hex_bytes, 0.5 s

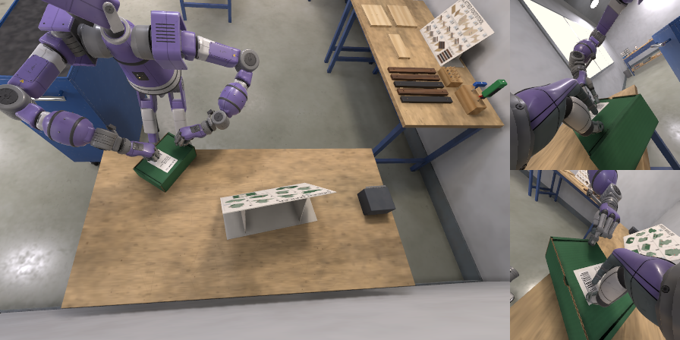R -389 942 513, 5 100 1, 99 -5 16, 9, tips 15 30 125, 15 64 125, 6 44 74, -10 40 66. L -273 931 587, -52 82 -24, 75 57 34, 8, tips 15 -30 125, 15 -63 125, 7 -43 74, -10 -40 66. Base. Camera 1039, 7 89 45, 100 -8 0

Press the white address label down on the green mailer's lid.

8047FD83C800800800E8D800800800800800800800800800800800800801859879800800800E1480283A804800800800800800800800800800800800800
